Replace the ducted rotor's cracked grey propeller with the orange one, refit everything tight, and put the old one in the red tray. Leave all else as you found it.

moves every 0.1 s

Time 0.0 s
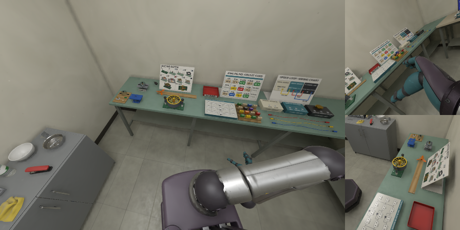C549 R605684320477535591596490528096t515488623i521606624m504606625r487607622l472604602e616591281 E492550

R499500500
B502501500
B507502499
B515504498
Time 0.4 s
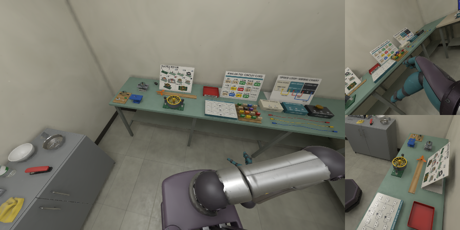C549 R605684321477535591596490528096t515488623i521606624m504606625r487607622l472604602e616591281 E492550

B524507497
B532509496
B538511495
B544513494
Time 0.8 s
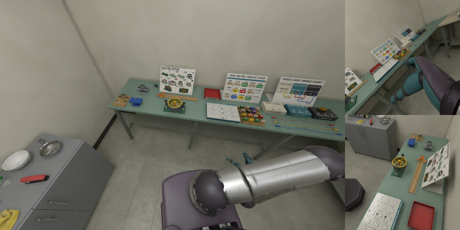C549 R604684320477535591596490528096t515488623i521606624m504606625r487607622l472604602e616591281 E492550

B550515494
B555516493
B560517493
B564518492
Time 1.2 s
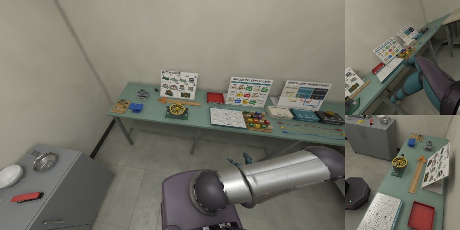C549 R605684320477535591596490528096t515488623i521606624m504606625r487607622l472604602e617591278 E492550

B567519491
B569520491
R499499500 B570520491
B570520491
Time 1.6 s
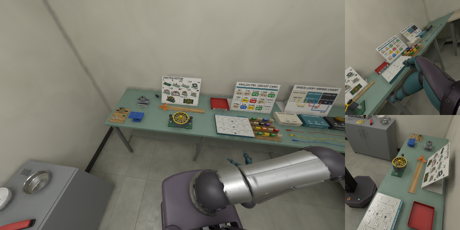C549 R605684320477535591596490528096t515488623i521606624m504606625r487607622l472604602e617591278 E492550

B570520491
B568520492
B566519492
B563518492
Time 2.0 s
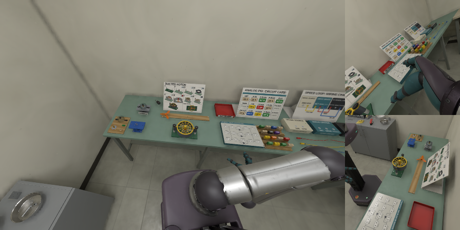C549 R605684320477535591596490528096t515488623i521606624m504606625r487607622l472604602e616590280 E492550

B559517492
B554515493
B548514494
B542512495
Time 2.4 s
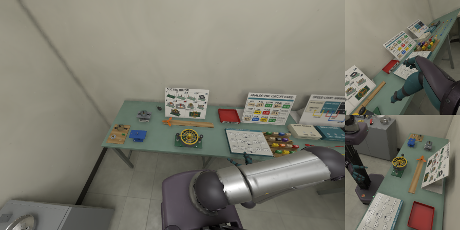C550 R605684320477535591596490528096t515488623i521606624m504606625r487607622l472604602e617590278 E492550

B536511495
B529508496
B521506497
B514504499
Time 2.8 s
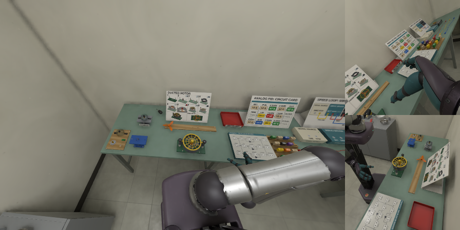C550 R605684320477535591596490528096t515488623i521606624m504606625r487607622l472604602e616590279 E492550

hold
hold
hold
hold
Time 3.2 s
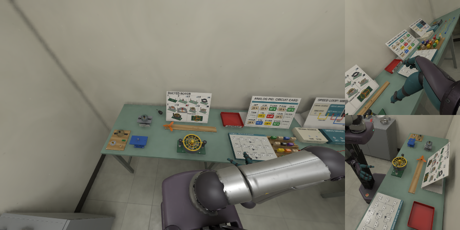C549 R605684320477535591596490528096t515488623i521606624m504606625r487607622l472604602e616590281 E492550

hold
hold
E496505
E491510
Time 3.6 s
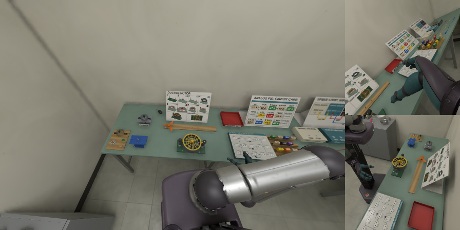C550 R604684320477535591595490528096t515488623i521606624m504606625r487607622l472604602e616590281 E492550

E490511
hold
hold
hold
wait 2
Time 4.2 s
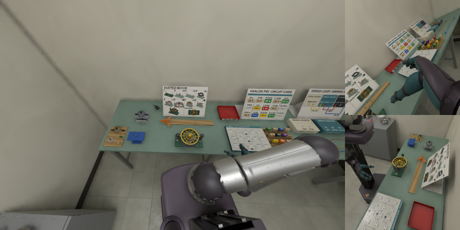C552 R601683325474535590594490531096t515488623i521606624m504606625r487607622l472604602e614590286 E490552

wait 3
Ri501500500r500489501l500498501
Ri502500500m501500500r500458494l502476507
Ri502500500m502500500r502437467l506446496
Rm502500500r503451448l507440468
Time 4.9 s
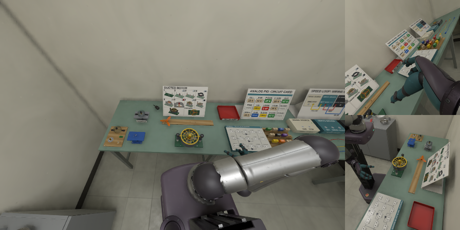C552 R601683325474535590594490531096t515488623i523605624m505606625r487575619l473587608e614590286 E490552

Rl505464455
Rl501490466
Rl500501485
Rt500501500i500499500m500499500r500501495
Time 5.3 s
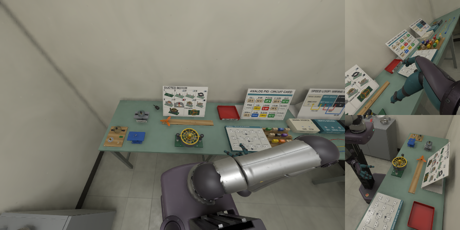C552 R601683325474535590594490531096t515488623i523606624m506606625r490539570l478538562e614590286 E490552

R498499505501502500500t500512501i500485501m500488500l500501497
R496497512502504499500
R488494529503510500500t500514501i501488500m500488500
R478490547505517501500t500512500i501489500m500488500
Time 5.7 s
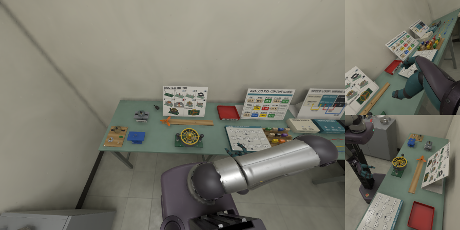C552 R601683328477533592596489528076t515501624i523590625m506594625r490540566l478539559e614590287 E490552

R475490548504518502500t500513500i500488500m500488500
R481493534t500512500i500490500m500488500
R490496516t500504500m500495500
Rt500503500m500495500
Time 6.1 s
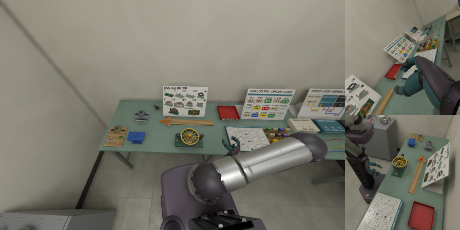C552 R596680340491530595599490512049t515515625i524578625m506580625r490540566l478539559e614594291 E490552

Rt500499500m500499500
Rt501511499i499494500m500494499r500500499l501500499
Rt500501500i500499500m500499500r499500500l501500500
Rt500512498i499495499m500494498r500500499l500500499
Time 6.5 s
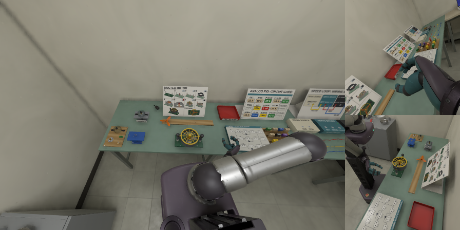C552 R595680341492530595599490512040t516520624i523574625m506576625r490540566l479539559e614594291 E490552

R499499502500501501500t499497500i500503500m500501500r500500501l500500501
R498499507500502501500
R497499513499504501500e497498511
R495499519499505502500e495498517
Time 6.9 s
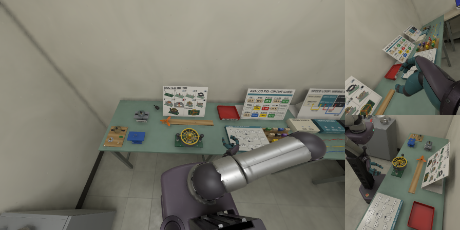C552 R595680342493530595599491510044t515518624i523576625m506576625r490540567l479539560e613594292 E490552

R492498524498507503500e492497523
R488498528497508504500e490497526
R483497530496509506500e488496528
R477498531495509507500e486495531
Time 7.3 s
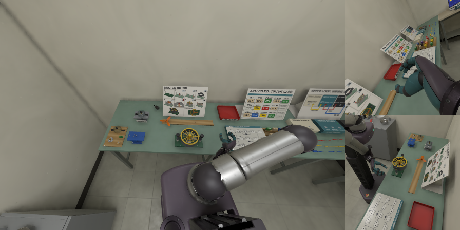C552 R593680350499532595600495503044t515517624i523577625m506576625r490540567l479539560e611593299 E490552

R471498531494510509500e483495534
R463500529492510510500e481495537
R455500525490509512500e478494537
R448501520488508513500e476494537
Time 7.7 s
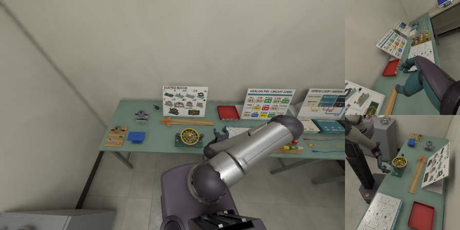C552 R583680360505540592600506492044t515517624i523577625m506576625r490540567l479539560e605592310 E490552

R442501513487507514500e475494536
R437502506485505514500e473494535
R434501498484504514500e473495533
R433501492483502514500e471494531
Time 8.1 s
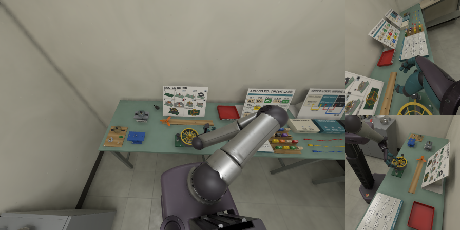C552 R565681363504553585597519484044t515517624i523577625m506576625r490540567l479539560e597590321 E490552

R435500486483501513500e472494528
R438499481483500512500e474494525
R444497478484499510500e477495521
R451496477485498509500e479495517
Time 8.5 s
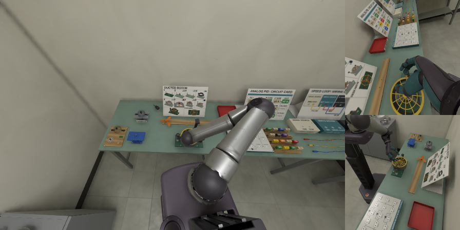C552 R545681358497567574594528479044t515517624i523577625m506576625r490540567l479539560e589589329 E490552

R459496478487498507500e482496514
R468497481490498506500e486497511
R477498485493498504500
R487498490
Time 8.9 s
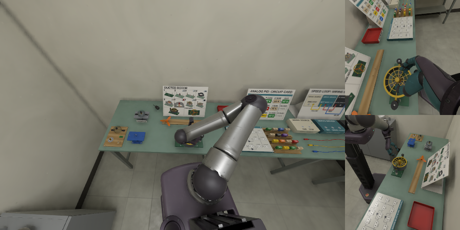C552 R534681352490575565592532477044t515517624i523577625m506576625r490540567l479539560e584588333 E490552

hold
R498499497499500501500
hold
R500500499
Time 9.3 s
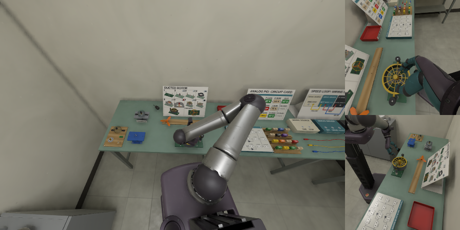C552 R532681351489576564592532477044t515517624i523577625m506576625r490540567l479539560e584588334 E490552

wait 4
R500499498
hold
hold
R501499498
hold
hold
hold
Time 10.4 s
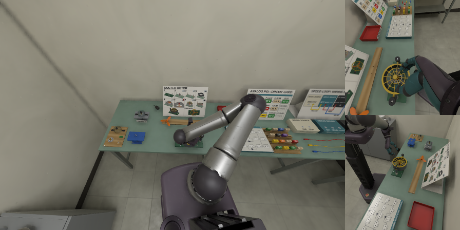C552 R532681350489576563592532477044t515517624i523577625m506576625r490540567l479539560e584588334 E490552

R503499500497506504500
R506499502494514509500
R513499505487529519500
R519499507481543528500e554513449
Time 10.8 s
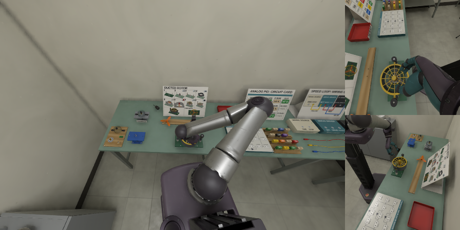C552 R535681351492580559582539458044t515517624i523577625m506576625r490540567l479539560e589588329 E490552

R527499511478555533500e560524440
R532499514477562535500e554532440
R537501517477566533500e545536445
R540505517477568530500e535538453
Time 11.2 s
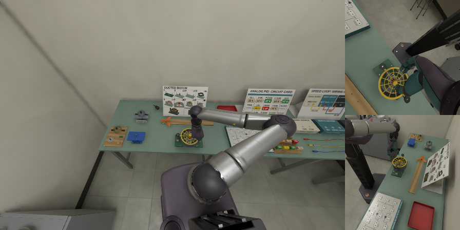C552 R545681355495591542521542412044t515517624i523577625m506576625r490540567l479539560e605595312 E490552

R540511517478570526500e528539459
R538517516479571522500e521541466
R532523513479572518500
R525526511480573514500
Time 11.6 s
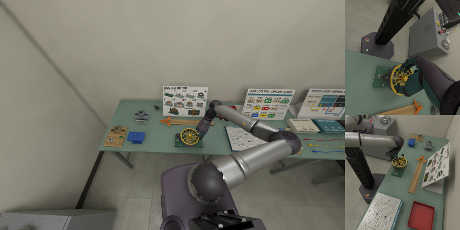C552 R556687359497597523445517418044t515517624i523577625m506576625r490540567l479539560e613608300 E490552

R517527508480574510500
R511526506481573506500e510521470
R505522503485560503500
R502518501489545501500
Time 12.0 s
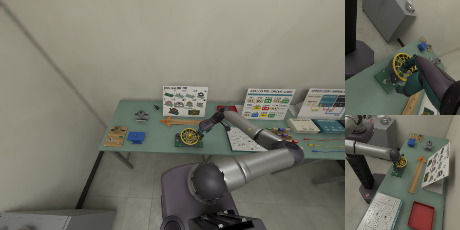C552 R560695360500600504403501475044t515517624i523577625m506576625r490540567l479539560e616615292 E490552

R500513500494526500500
R499509499
R499506499499505500500
R499504499
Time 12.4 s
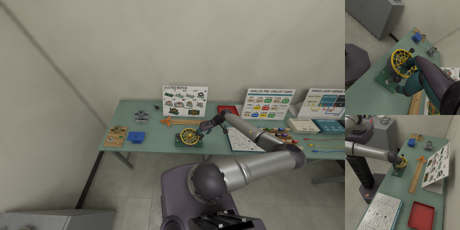C552 R560698360501600499400501492044t515517624i523577625m506576625r490540567l479539560e616616290 E490552

hold
hold
hold
R499500499
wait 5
R498499500
hold
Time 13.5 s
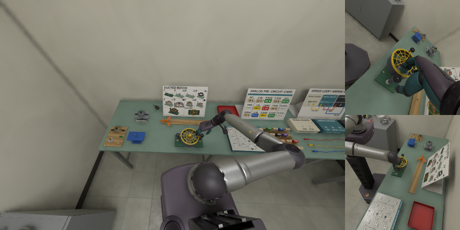C552 R560699360501600499400501492044t515517624i523577625m506576625r490540567l479539560e616616290 E490552

hold
hold
hold
R499505498t500505500i500495500m500496500
R498510498
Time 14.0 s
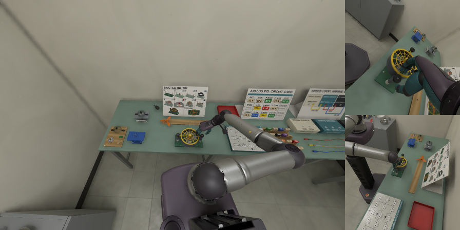C552 R559699361501600500400501492042t515518624i523575625m506576625r490540567l479539560e616616290 E490552

R498514498t500505500i500495500m500496500
R498514499t500504500i500495500m500496500
R499511499t500503500i500495500m500496500
R499507499t500503500i500495500m500496500
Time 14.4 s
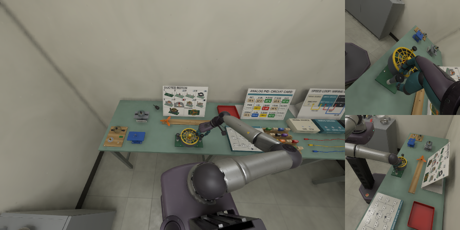C552 R559703360501600499400501492029t515524624i523568625m506569625r490540567l479539560e616619291 E490552

Rt500504500i500495500m500496500
Rt500504500i500495500m500496500
Rt500499500i500497500m500496500
Ri500500499m500496501
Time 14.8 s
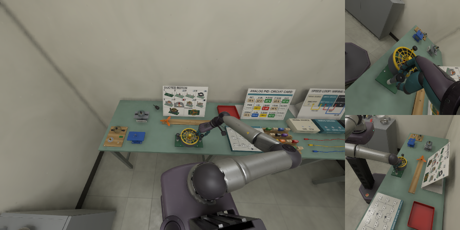C552 R559704360501600499400501492025t515525624i524564626m506565625r490540567l479539560e616619291 E490552

Rm500498500
Rt501510498i499494498m500497498r500500498l500500499
R500500499t502518496i499490498m500494497r500500497l501500497
R500500499501498500500t502516496r500500497
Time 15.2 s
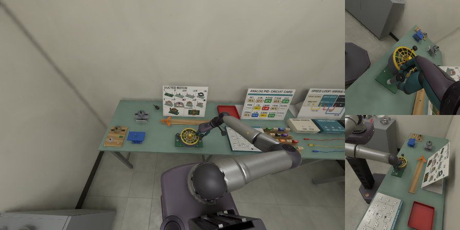C552 R559704360501600500400501492022t515527624i524564625m506564625r490540564l479539558e616619291 E490552

R500500499501488501500t502517495i499490497m500493497r500500497l501500497
R499500499500475500500r500500497
R499500499500456500500t502516496i498490497r500500497l500500498
R499500499500439500500r500500497l500500498e478502555
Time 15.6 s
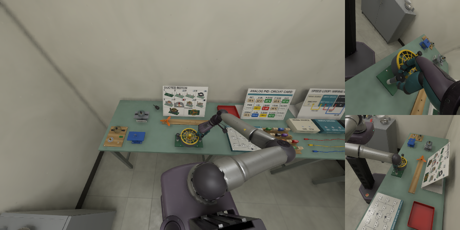C552 R559704360500600500407500464021t515527624i524563625m506563625r490540561l479539555e614620296 E490552

R499499499500428500500t502517495i498490497r500500497l500501498
R499499499499422500500t502520494i498488497m500492497r500501497l500501498
R500499499499420499500t502522493i498487496m500491496l500501498
R500499500499420499500t502523493l500501498
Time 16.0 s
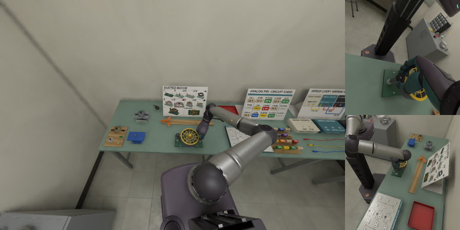C552 R559704360500600501462501407021t515527624i523563625m506563624r490540558l478541552e606618314 E490552

R500499500499420499500r500501499e470485543
R499499500499420499500l500501499
R499499500499419499500
R499499500499419499500r499501499e481476520
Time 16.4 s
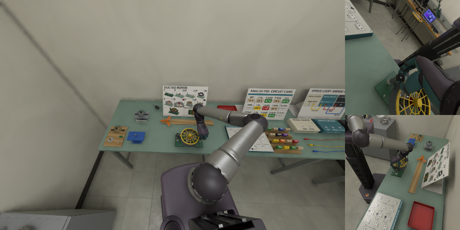C552 R559703360500600500545500411021t515527624i524563625m506563624r490541557l478542551e597612326 E490552

R499499500499419500500
R499499500500419500500
R499500500500419500500e497467498
R499500499500419500500
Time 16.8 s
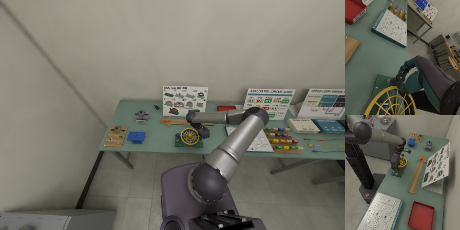C552 R560704361500600500597500476021t514527624i523563625m506563625r490542556l478542551e594603329 E490552

R499499499500420499500e507464484
R499499499500420499500
R499499499500420499500e515461468
R498499499500419500500
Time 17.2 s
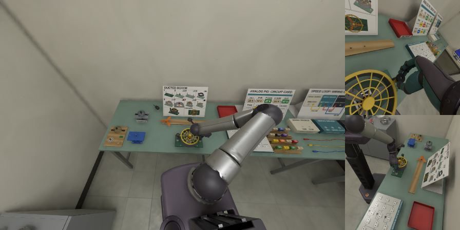C552 R560704361500600500582500558021t513527624i523563625m506563624r490542556l478542551e597592323 E490552

R498499499500419500500e519463453
R498499499500419500500t505524492m499492497r500501499
R498499499500419500500e520475449
R498499498500419500500
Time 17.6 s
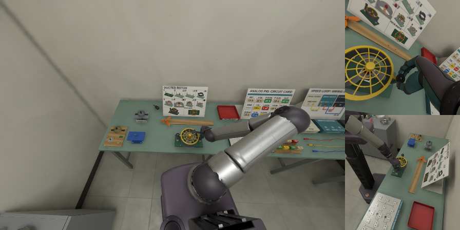C552 R559704361500600500520500598021t513526624i523562625m506562624r490543556l478542551e601580309 E490552

R499499498500419500500
R500499497500419500500
R500500497500419500500m500494498
R501500497500420500500e520539486
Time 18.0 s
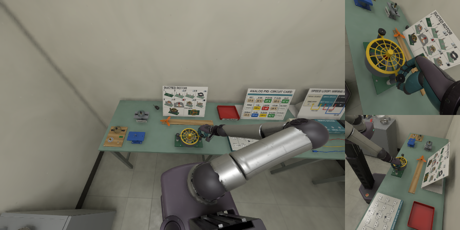C552 R558704361501600500430501571021t514526624i523562625m505562625r490543556l478542551e608582297 E490552

R501499498500420500500
R501499499500420501500
R501499499499420501500
R500499499499420501500
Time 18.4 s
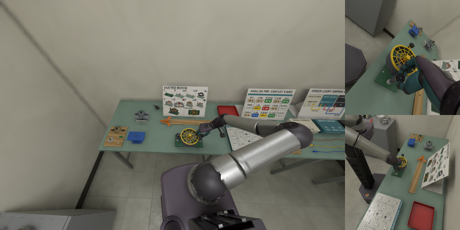C552 R559704360501600501400501493021t515527624i523563625m505562625r490543556l478542551e610594301 E490552

R500499500498420501500
R500499500498421500500i498486495
R499499500498421500500
R499499500499420500500
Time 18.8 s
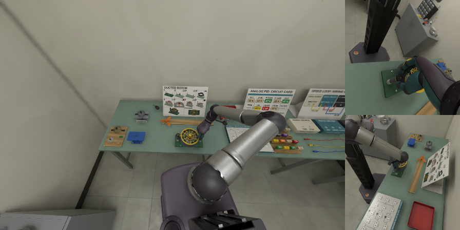C552 R559704360500600501439501421021t515527624i523563625m505562625r490543556l478542551e602598318 E490552

R499499500499420500500e461498545
R499499500499424500500
R499499500499444499500
R499499500499467499500
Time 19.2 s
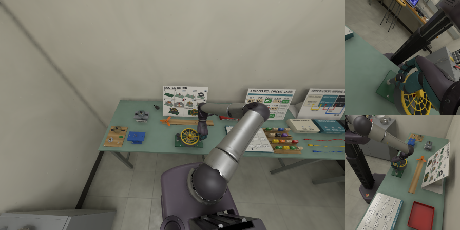C552 R560704360500600500509500400021t515527624i523563625m505562625r490543556l478542551e591597330 E490552

Rt501521494i499488496m501496498
Rt501517495i499489496m501497499
hold
Rt501516496
Rt501512497i499491498m500497499
